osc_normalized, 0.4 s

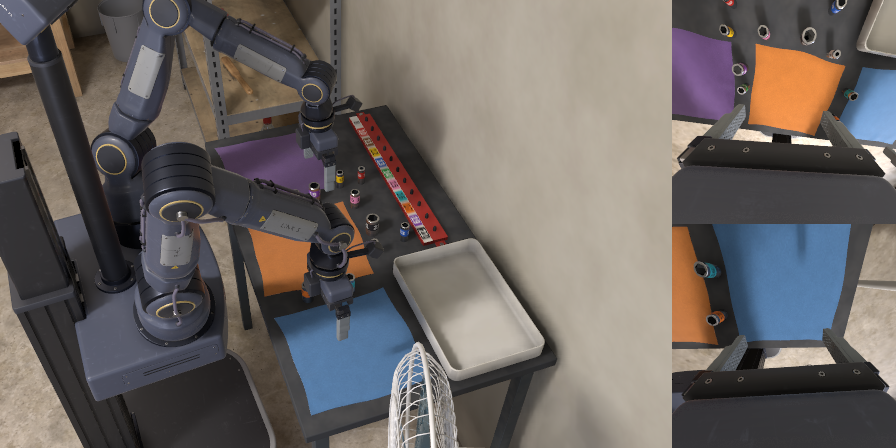R 334 -297 141, 0 0 -100, 0 -100 0, 110. L 446 30 205, 0 0 -100, 0 -100 0, 110. Base. Camera 9 -1091 1225, 28 65 -70, 92 -39 0

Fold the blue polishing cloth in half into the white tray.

[-0.003, 0.000, 0.001, 0.000, 0.000, 0.000, -1.00, -0.004, 0.000, 0.002, 0.000, 0.000, 0.000, -1.00, 0.255, -0.190, -0.113]
